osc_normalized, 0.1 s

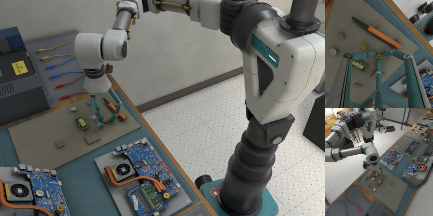R 504 -216 17, 0 0 -100, -41 91 0, 24, tips 0 -18 200, 16 9 199, -16 9 200. Base. Camera 492 487 694, -20 -71 -68, -96 28 0

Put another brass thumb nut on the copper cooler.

[0.000, 0.000, 0.000, 0.000, 0.000, 0.000, 0.84, 0.000, 0.008, 0.000, -0.006, -0.003, 0.000, 0.006, -0.006, 0.000, 0.000, 0.000, 0.000]
